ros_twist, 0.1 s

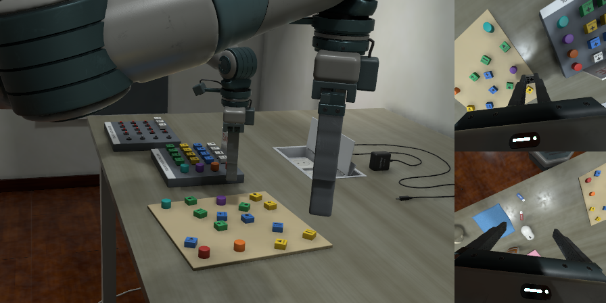R 673 -342 283, 0 0 -100, 29 96 0, 128. L 620 278 67, 1 0 -100, 11 99 0, 22. Base. Camera 491 -1001 534, 9 95 -31, 100 -7 5

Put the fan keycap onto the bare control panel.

right_twist: {linear: {x: -0.002, y: 0.005, z: 0.003}, angular: {x: 0.00, y: 0.00, z: 0.00}}
right_gripper: {position: 0.128}
left_twist: {linear: {x: -0.088, y: 0.242, z: 0.054}, angular: {x: 0.02, y: 0.02, z: -0.63}}
left_gripper: {position: 0.000}
cmd_vel: {linear: {x: 0.000, y: 0.000}, angular: {z: 0.00}}
